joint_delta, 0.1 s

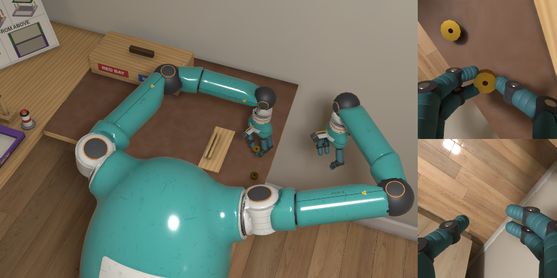R joints 105 103 -65 114 106 -93 1, 438 -375 148, 0 -1 -100, 80 60 0, 44, tips 0 -31 145, 12 30 147, -12 30 146. L joints 129 18 -86 75 -77 82 143, 465 -142 66, -1 0 -100, 50 87 -1, 16, tips 0 16 144, 12 -18 146, -12 -16 145. Torso joints 360. Base. Camera -625 -297 1349, 63 19 -75, 33 -94 4

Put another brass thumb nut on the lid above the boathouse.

R490479513534495507372500i500500500m500500500 L505555507565507507511485t500477489i500522491m500517493 B500500500
